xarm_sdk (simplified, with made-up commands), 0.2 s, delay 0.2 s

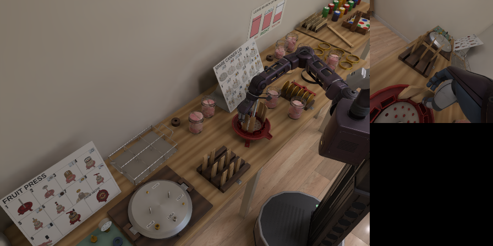R 479 -115 154, -9 -6 -99, 46 88 -9, 22, tips 12 22 104, 20 57 105, 6 56 105, -8 34 53, -18 33 49. Base. Camera 341 1029 1331, 26 -62 -74, -92 -39 0
arm.set_servo_cartesian([478.5, -114.9, 154.3, -174.5, -2.8, 152.1])
arm.set_gripper_position(229)
arm.move_thumb(12.4, 22.2, 104.5)
arm.move_index(19.6, 57.2, 105.4)
arm.move_middle(5.5, 55.8, 105.3)
arm.move_ring(-8.1, 34.3, 53.4)
arm.move_little(-17.7, 32.7, 48.8)
base.move(0.0, 0.0, 0.0)

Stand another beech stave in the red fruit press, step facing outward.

arm.set_servo_cartesian([478.8, -113.2, 209.4, -174.6, -2.9, 149.6])
arm.set_gripper_position(214)
arm.move_thumb(12.4, 23.0, 104.4)
arm.move_index(19.6, 55.6, 105.7)
arm.move_middle(5.5, 55.7, 105.4)
arm.move_ring(-8.1, 34.3, 54.9)
arm.move_little(-18.1, 32.9, 50.3)
base.move(0.0, -0.1, 0.0)
